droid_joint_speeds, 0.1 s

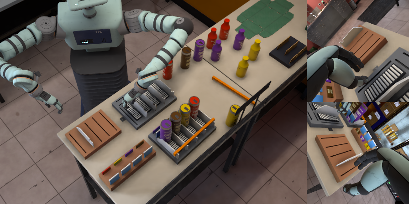R joints 87 71 -51 98 128 -82 12, 551 -177 183, 0 0 -100, 52 85 0, 46, tips 13 10 104, 20 68 105, 5 69 105. L joints 120 77 -109 108 137 -44 -8, 516 165 114, -8 -3 -100, -53 85 1, 19, tips 12 -24 104, 20 -55 105, 5 -55 105. Torso joints 177. Base. Camera 1468 183 1511, -56 6 -82, 10 100 0

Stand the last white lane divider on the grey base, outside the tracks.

[0.02, 0.01, 0.00, 0.02, 0.01, -0.01, 0.02, 0.42, 0.000, 0.000, 0.000, 0.000, 0.000, 0.000, 0.000, 0.000, 0.000, 0.15, -0.68, -0.07, -0.39, -0.13, 0.31, 0.32, 0.77, 0.000, 0.000, 0.000, 0.000, 0.000, 0.000, 0.000, 0.000, 0.000, -0.005, 0.000, 0.000, 0.00]
